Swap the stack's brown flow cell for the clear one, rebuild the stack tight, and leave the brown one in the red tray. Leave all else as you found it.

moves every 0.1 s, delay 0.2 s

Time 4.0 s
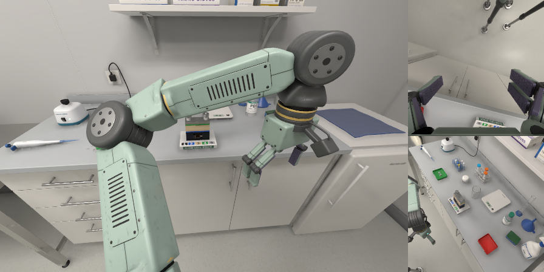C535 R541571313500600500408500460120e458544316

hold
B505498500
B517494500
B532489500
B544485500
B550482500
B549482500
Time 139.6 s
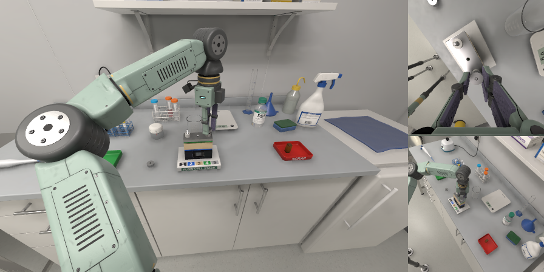C535 R503570361500600500549500587024e442540303

R501500500500555500500e501506504
R501500500500555500500
R501500500500555500500e500498499
R501500500500555500500
R500500499500554500500e500496498
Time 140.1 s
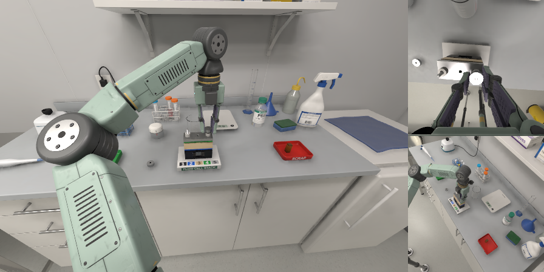C535 R503569361500600500600500497024e442546307

R500500499500555500500
R500500499500554500500e500496498
R500500499499556500500
R500500499500554500500e501496499
R500500499500554500500
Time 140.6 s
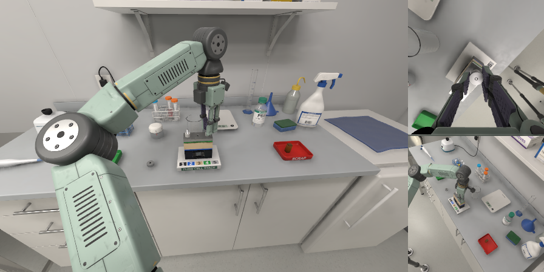C535 R503569361500600500560500420024e442546306

R500500499500554500500e501498500
R500500499500555501500e501499500
R500500499500554501500e501497499
R500500499500554500500e500500500
R499500499500555500500e500498499
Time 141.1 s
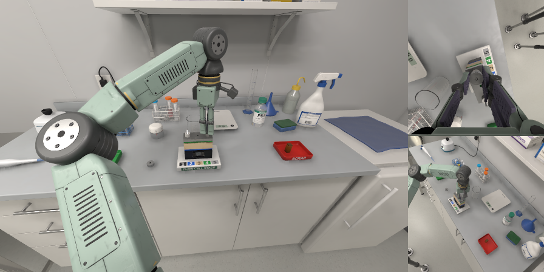C535 R503569361500600500467500406024e442546306

R499500500500554500500e500500500
R499500500500555500500e500503502
R499500500500554500500e500501501
R499500500500554500500
R499500500500555500500e500499500
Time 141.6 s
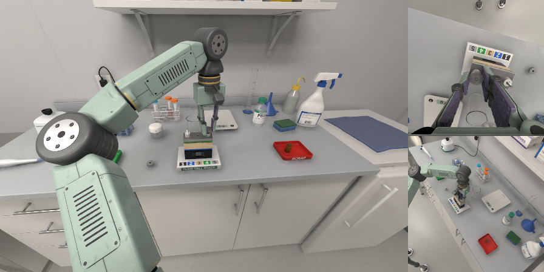C535 R503569361500600500403500475024e442546307

R499499500500550500500
R500499500500532500500e501501501
hold
hold
hold
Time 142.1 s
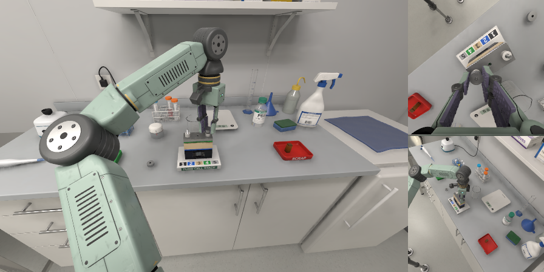C535 R503569361500600500414500551024e442547307

hold
hold
hold
R500498501
hold
hold
R500500500
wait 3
R500499500500498500510
R500499501500493500509
R500498501500476500500
R500499500500457500500
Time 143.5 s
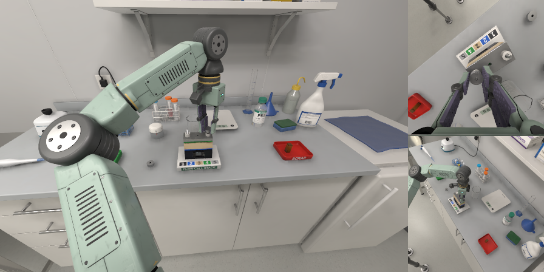C535 R503569361500600500412500547030e442547307

R500500499500448500500
R500500500500445500500
R500500500500446500500
R500500500500446500500e501487491
R500500500500446500500e501492495
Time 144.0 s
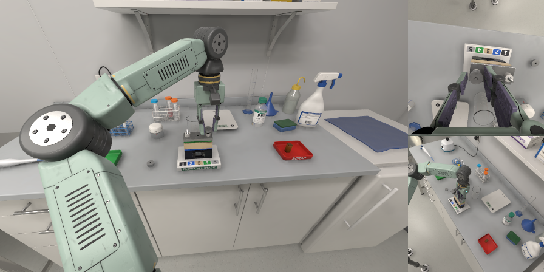C535 R503569361500600500408500461033e442539302

R500500500500445500500e500501500
R500500500500446500500e500499499
R500500500500445500500e500501501
R500499500500445500500e500499500
R500500500500446500500e500502501
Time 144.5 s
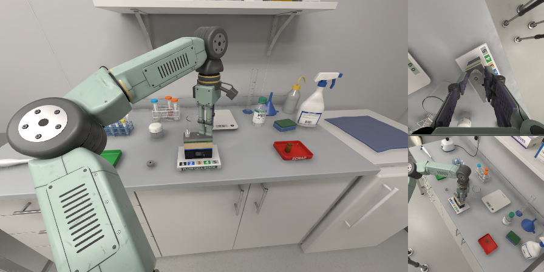C535 R503569361500600500471500404033e443537301

R500500500500445500500e500498499
R500500500500446500500e500499500
R500500500500445501500e500501501
R500500500500445501500e500501500
R500500500500445500500e500500499
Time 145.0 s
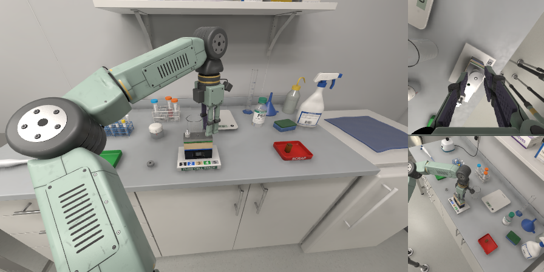C535 R503569361500600500571500430033e443537301

R500499500500445500500e500498498
R500500500500445500500e499502501
R500500500500445500500e499501501
R500501500500446500500e499503501
R500500500500445500500e501499500
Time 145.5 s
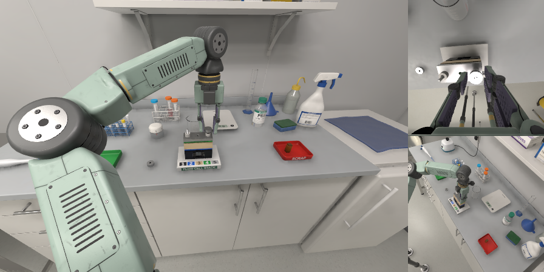C535 R503569361500600500599500511033e443537301

R500500500500445500500e500500500
R500499500500445500500e500501501
R500500500500445500500e500500500
R500500500500446500500e501499500
R500500500500445500500e501497499
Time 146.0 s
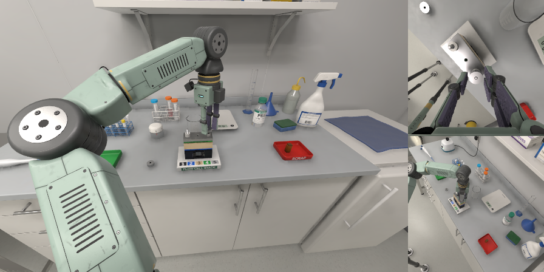C535 R503569361500600500546500589033e442537301

R500500500500450500500
R500500500500467500500
hold
R500500500500498500500
hold
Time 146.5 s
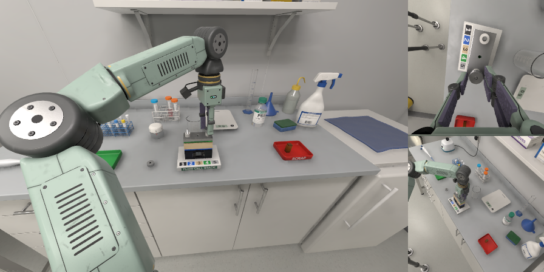C535 R503569361500600500469500595033e443534299

R500500500500501500486
R500500500500502500500
R500500500500507500500
R500500500500525500500
R500500500500543500500e498518513
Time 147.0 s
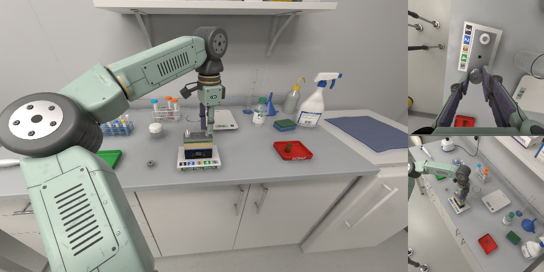C535 R503569361500600500473500596025e443535299

R500500500500552500493
R500500501500555500500
R500500501500555500500
R500500501500554500500
R500500500500554500500e500506503
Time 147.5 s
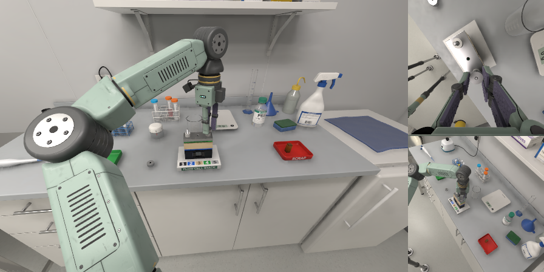C535 R503569361500600500550500586024e442542304

R500500500500554500500e500501501
R500500500500554500500e500498499
R500500500500554500500
R501500500500554500500e500500500
R501500500500556500500e500501501
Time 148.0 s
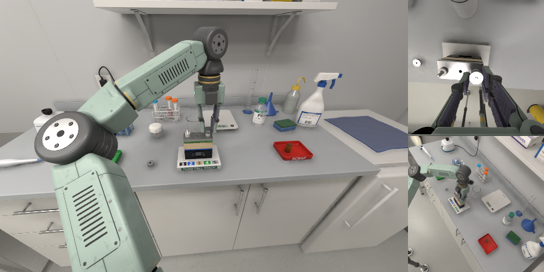C535 R503569361499600500600501507024e442545306

R500500500500555500500e500497498
R500500500499555500500e500500500
R500500500499554500500e500497498
R501500500500555500500
R500500500500554500500e500501500
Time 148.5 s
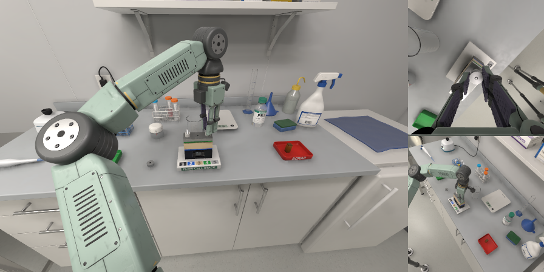C535 R503569361500600500560500420024e442546306

R500500500500555500500e500501500
R500500499500556500500e499498498
R500500500500554500500e500500500
R500500500500555500500e500498499
R500500500500555500500e500500500
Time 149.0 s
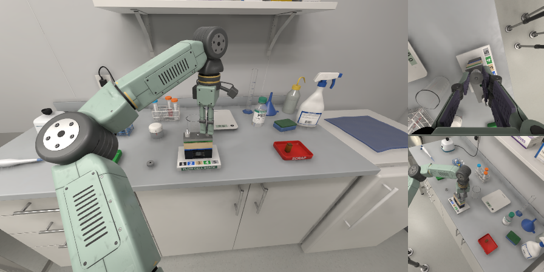C535 R503569361500600500466500406024e442546306

R500500500500555500500e500498499
R500500500500555500500e500500500
R500500500500555500500e500503502
R500500500500556500500e500501501
R500500500500556500500
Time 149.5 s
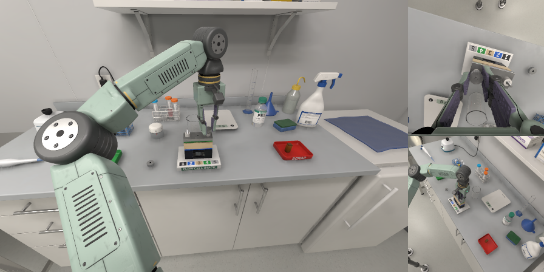C535 R503569361500600500403500476024e442545306

R500500500500552500500
R500500500500533500500
R500500500500513500500
hold
hold
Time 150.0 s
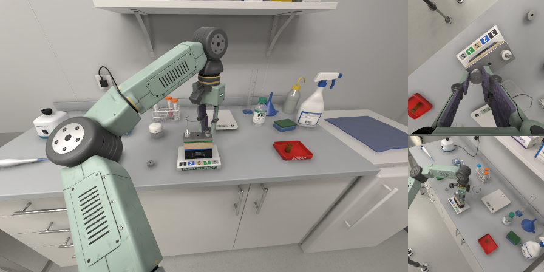C535 R503569361500600500415500552024e442549309

hold
hold
R500501500
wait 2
R499501500500498500510
R499501500500493500508
R500501500500475500500
R500501500500457500500e499485491
R500501500500447500500
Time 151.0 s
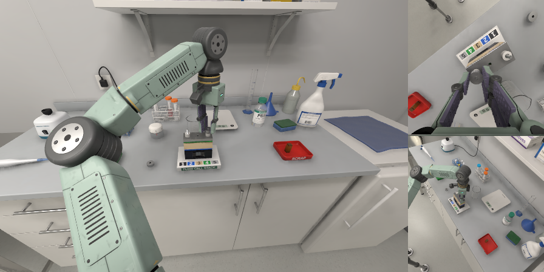C535 R503569361500600500408500539024e442548308

R499501500500446500500
R499500500500445500500
R500500500500445500500
R500500500500446500500e502488492
R500500500500446500500e502492495
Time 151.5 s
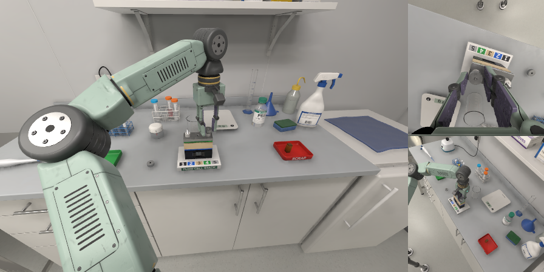C535 R503570361500600500416500446033e442539302

R500500500500446500500e500498499
R500499500500446500500e500498499
R500500500500445500500e500502502
R500500500500444500500e500499499
R500500500500445500500e500501500
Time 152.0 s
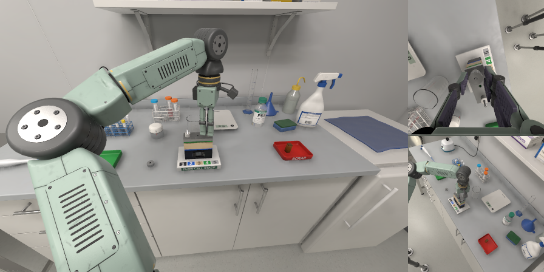C535 R503570361500600500489500401032e442537301

R500500500500445500500e500500499
R500500500500446500500e499502501
R500500500500445500500e500498499
R500500500500445500500e500499500
R500500500500446500500e500502501
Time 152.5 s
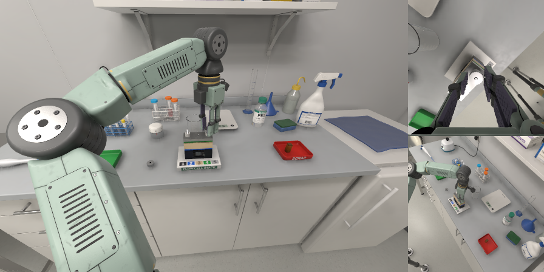C535 R503570361500600500577500436032e442537301

R500500500500446500500e500501501
R500500500500446500500e500503502
R500500500500445501500e500498499
R500500500500445500500e500500501
R500500500500445500500e500496497
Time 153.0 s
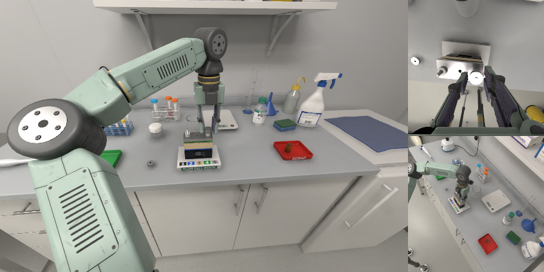C535 R503569361500600500596500529032e442538301

R500500500500445500500e500500500
R500500500500446500500e501500500
R500500500500445500500e500502502
R499500500500446500500
R500500500500449500500e502488492
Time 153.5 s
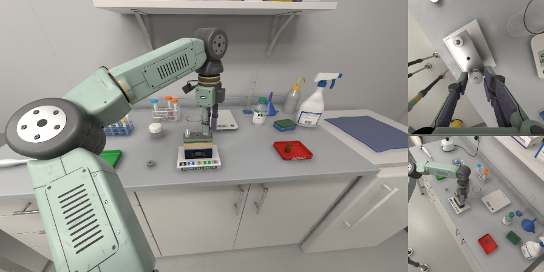C535 R503570361500600500529500596032e442537301

R500500500500466500500
hold
R500500500500498500500
R500500500
R500500500500501500486
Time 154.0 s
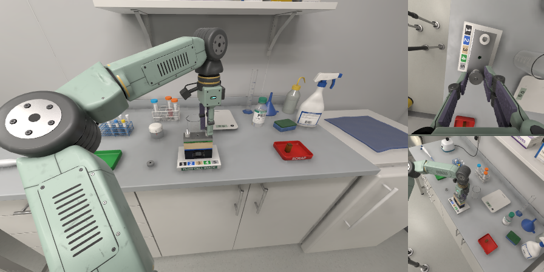C535 R503570361500600500470500596033e443534298

R500500500500502500500
R500500500500507500500
R500500500500525500500
R500500500500543500500
R500500500500553500500
R500500500500554500500
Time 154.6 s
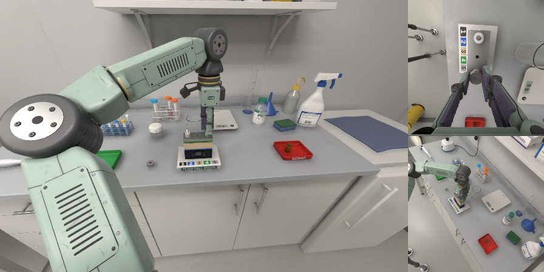C535 R503570361500600500495500600025e443535299

R500500500500554500500e499520513
R500500500500554500500
R500500500500554500500e500510507
R500500500500555500500e500504503
R500500500500554500500e501504503
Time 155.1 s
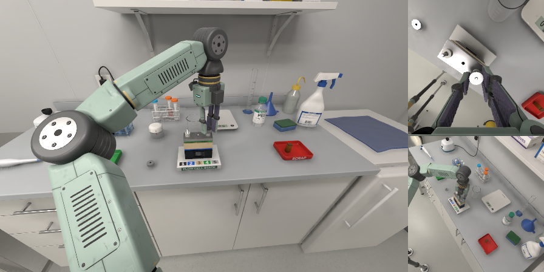C535 R503570361500600500586500551024e442545306

R500500500500555500500e500501500
R501500500500554500500e500500500
R501500500500555500500e500497499
R501500500500554500500e501500501
R501500500500554500500e500498499
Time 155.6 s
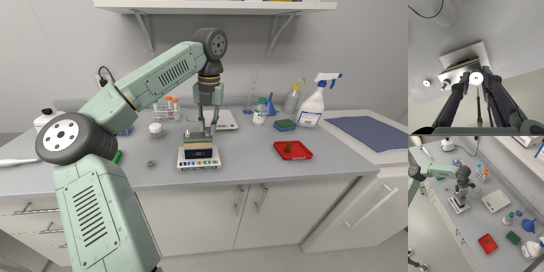C535 R503570361500600500594500467024e442546306

R501500500500555500500
R501500500500555500500e500499499
R501500499500556500500
R500500499500555500500e500497498
R500500499500555500500e500499500
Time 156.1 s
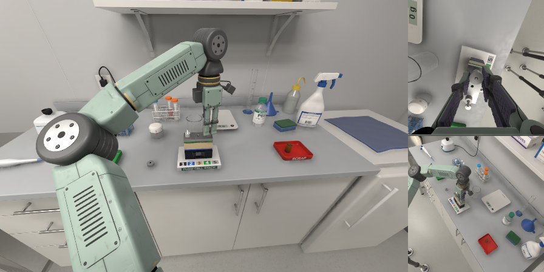C535 R503570361500600500525500403024e442546307

R500500499500554500500e500496498
R500500499500556500500
R500500499500556500500e501500501
R500500499500554500500e500500500
R500500499500555500500e500497499
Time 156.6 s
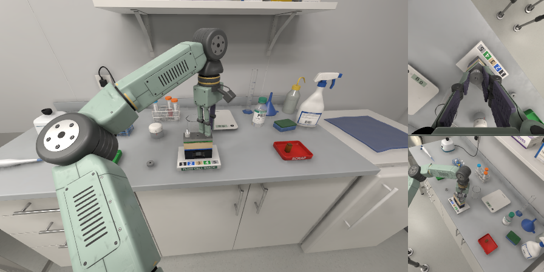C535 R503570361500600500426500433024e442546307

R500500499500554500500e500500500
R500500499500555500500e500498499
R500500499500555500500e501500501
R499500500500550500500
R499500500500532500500
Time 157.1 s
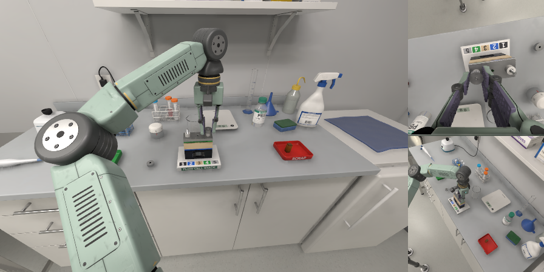C535 R503570361500600500401500516024e442546306

hold
hold
hold
R499500500500498500510
R499500500500493500509
R499500500500474500500
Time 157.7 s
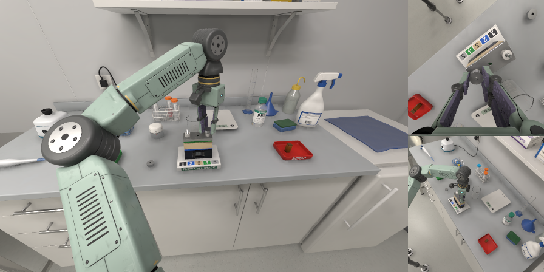C535 R503570361500600500414500552024e442548308

R500499500500455500500
R501500500500446500500e501480488
R501500500500445500500
R500500500500443500500
R500499500500444500500e501489493
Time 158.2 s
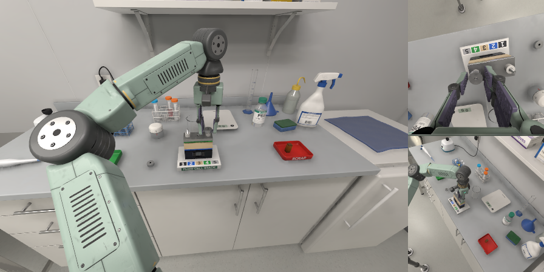C535 R503570361500600500400500500033e442543304

R500500500500445500500e501494496
R500500500500444500500e500501501
R499500500500443500500
R500500500500444500500e499500500
R500500500500443500500e499501500
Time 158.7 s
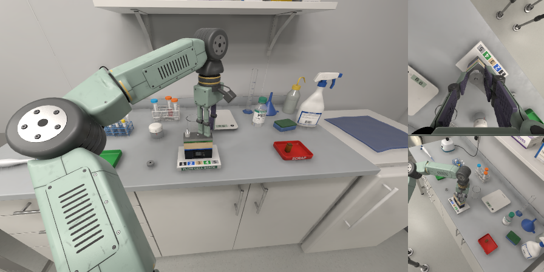C535 R503570361499600500448500415033e442537301

R500500500500444500500e499503501
R500500500500443500500e500502501
R500500500500444500500e500500500
R500500500500443500500e500499499
R500500500500443500500e500498498
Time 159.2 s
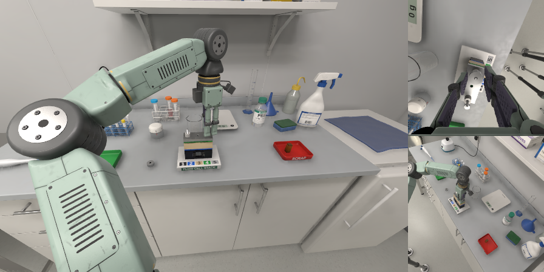C535 R503570361500600500545500411033e442538301

R500500500500444500500e500502501
R500500500500445500500e499501500
R500500500500444500500e500501501
R500500500500444500500e499502501
R500500500500443500500e500500500
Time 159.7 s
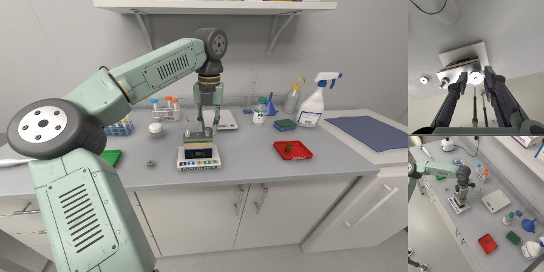C535 R503570361500600500600500493033e442537301

R500500500500444500500e500499500
R500500500500444500500e501497499
R500500500500447500500e500503502
R500500500500466500500
R500500500e500504503
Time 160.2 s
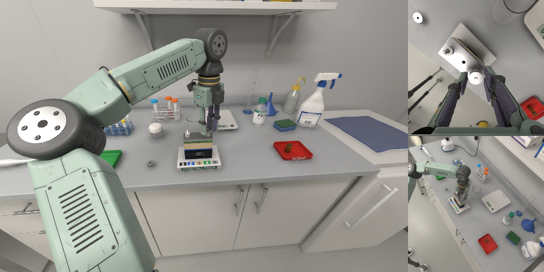C535 R503570361500600500559500581033e442537301

hold
hold
R500500500500502500482
R500500500500507500500
R500500500500523500500
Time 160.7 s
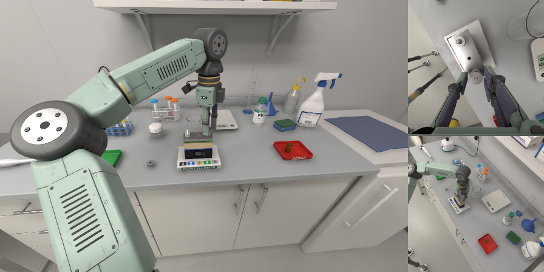C535 R503570361500600500533500595033e442539302

R500500500500540500500
R500500500500548500500
R500500500500550500500
R500500501500551500500e501509507
R500500501500551500500e500504503
